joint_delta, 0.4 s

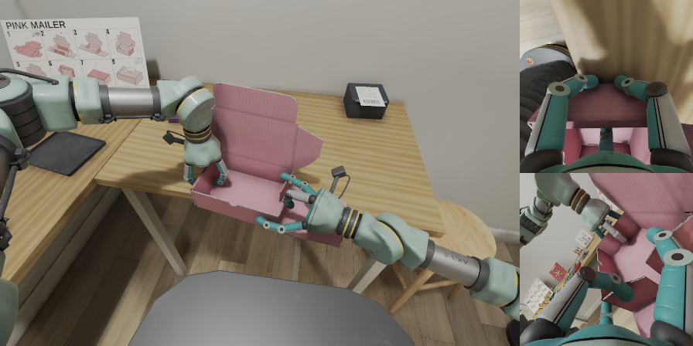R joints 42 43 -74 117 -132 1 -7, 445 29 890, 35 94 -3, 15 -9 -98, 94, tips 0 27 99, 65 30 148, -58 34 149. L joints 91 38 -106 95 -117 89 48, 520 207 820, 0 0 -100, 96 30 0, 30, tips 0 23 147, 20 -11 147, -20 -11 147. Torso joints 306. Base. Head 8 48. Camera 102 11 1339, 66 9 -75, 14 -99 0

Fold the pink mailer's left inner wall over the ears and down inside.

R501500493495510495510501t500500499i497513498m504500501 L513501502501507512498497t500498500i497501500m502501499 B500500500
